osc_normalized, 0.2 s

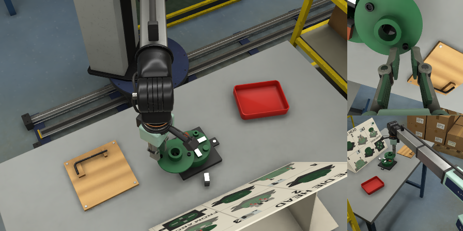R 313 -868 83, 0 0 -100, -30 -95 0, 18. Base. Camera 461 -1327 944, -13 55 -83, 97 24 1

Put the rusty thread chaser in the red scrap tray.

[0.079, 0.144, 0.068, 0.000, 0.000, -0.212, 0.62, 0.000, 0.000, 0.000]
